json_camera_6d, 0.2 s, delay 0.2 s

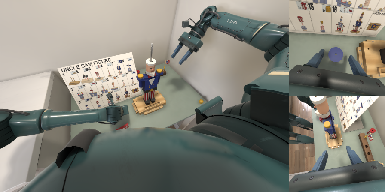R 181 -205 532, -51 69 51, -42 -72 56, 59. L -152 88 595, -14 8 99, 97 -18 15, 78. Base. Head -29 52. Camera 574, 0 -62 -78
{"right": {"position": [0.181, -0.205, 0.532], "rotation": [-0.749, -0.075, -0.658, -0.419, -0.717, 0.558], "gripper": 0.059}, "left": {"position": [-0.152, 0.088, 0.595], "rotation": [-0.188, -0.981, 0.053, 0.972, -0.178, 0.151], "gripper": 0.078}, "base": [0.000, 0.000, 0.000], "head": [-0.500, 0.901]}

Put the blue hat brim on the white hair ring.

{"right": {"position": [0.181, -0.205, 0.532], "rotation": [-0.749, -0.076, -0.658, -0.418, -0.717, 0.558], "gripper": 0.059}, "left": {"position": [-0.153, 0.090, 0.599], "rotation": [-0.186, -0.981, 0.052, 0.973, -0.176, 0.149], "gripper": 0.078}, "base": [0.000, 0.000, 0.000], "head": [-0.500, 0.901]}
